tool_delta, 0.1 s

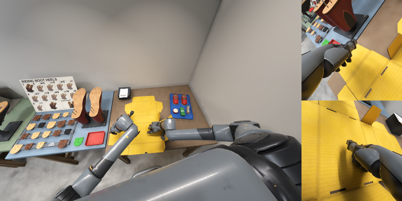R 50 798 307, 13 99 -7, -83 15 54, 0, tips 67 95 80, 27 81 105, 6 82 108, -16 79 106. L -205 705 280, 17 98 -4, 95 -18 -25, 0, tips 67 -95 79, 27 -81 105, 6 -85 110, -16 -79 106. Base. Head -17 52. Camera 805, 0 78 62, 100 0 0

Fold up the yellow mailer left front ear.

R502501513505502499500i500500500m500523505r500499500 L439499516498499495500i500500500m500500500r500500500 E501500
